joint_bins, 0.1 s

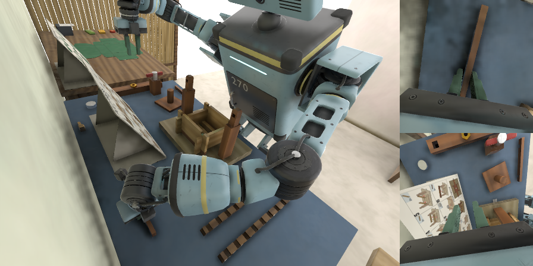R joints 153 74 -104 112 -74 103 -50, 420 -396 298, 1 0 -100, -100 1 -1, 28. L joints 105 20 -92 58 93 -71 -53, 630 126 15, -1 -21 -98, -100 -1 1, 18. Torso joints 391. Base. Camera 694 399 567, -51 -57 -65, -80 59 11

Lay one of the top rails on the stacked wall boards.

128 128 128 128 128 128 128 64 128 128 128 128 128 128 128 1 128 128 128 128
